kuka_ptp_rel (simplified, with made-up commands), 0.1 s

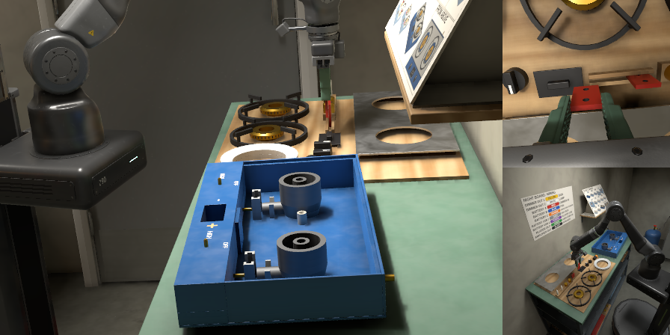R joints -42 49 75 0 55 28, 520 330 930, 0 0 -100, -24 97 0, 33. Torso joints 499. Base. Camera 1037 -1394 1416, -36 87 -34, 93 35 -8

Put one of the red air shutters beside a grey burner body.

PTP_REL {A1 2.06, A2 -1.51, A3 1.70, A4 0.05, A5 -0.27, A6 -2.62}
GRIP(0.0)
